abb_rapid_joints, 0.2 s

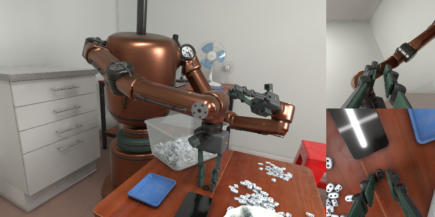R joints 88 6 -58 30 -113 84 90, 715 97 621, 0 0 -100, -78 -63 0, 27. L joints 33 23 20 73 -52 99 -115, 597 258 899, 3 -93 37, -77 -25 -58, 17. Torso joints 205. Camera 1235 -217 1022, -93 28 -25, 28 96 2
T_ROB_R: MoveAbsJ [88.4,6.1,-58.4,30.0,-113.5,83.5,90.2], vmax, fine, tool0;
T_ROB_R: g_MoveTo 27.4;
T_ROB_L: MoveAbsJ [33.2,23.1,20.2,72.9,-52.0,99.1,-114.7], vmax, fine, tool0;
T_ROB_L: g_MoveTo 17.0;
Set_torso [204.6];

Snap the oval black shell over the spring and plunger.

T_ROB_R: MoveAbsJ [88.7,6.9,-58.4,31.5,-113.2,84.5,90.9], vmax, fine, tool0;
T_ROB_R: g_MoveTo 27.7;
T_ROB_L: MoveAbsJ [33.2,23.1,20.3,72.9,-52.0,99.0,-114.6], vmax, fine, tool0;
T_ROB_L: g_MoveTo 9.8;
